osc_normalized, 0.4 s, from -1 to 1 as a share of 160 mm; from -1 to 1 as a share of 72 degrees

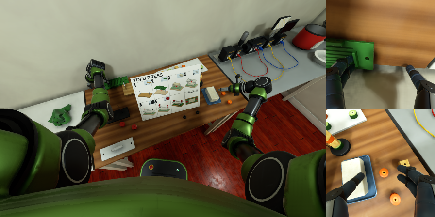R 670 -387 81, 54 8 -84, 14 -99 0, 73, tips 0 -45 146, 12 45 147, -12 45 147. L 662 561 27, 25 14 -96, -47 88 0, 115, tips 0 67 146, 12 -66 146, -12 -66 147. Base. Camera 100 7 779, 47 5 -88, 10 -99 0

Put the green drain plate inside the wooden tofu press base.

[-0.001, 0.002, 0.002, 0.000, 0.000, 0.000, -0.17, 0.000, 0.000, 0.000, 0.000, 0.000, 0.000, 0.000, 0.000, 0.000, -0.163, 0.215, -0.001, 0.000, 0.000, 0.000, -0.83, 0.000, 0.000, 0.000, 0.000, 0.000, 0.000, 0.000, 0.000, 0.000, 0.000, 0.000, 0.000]
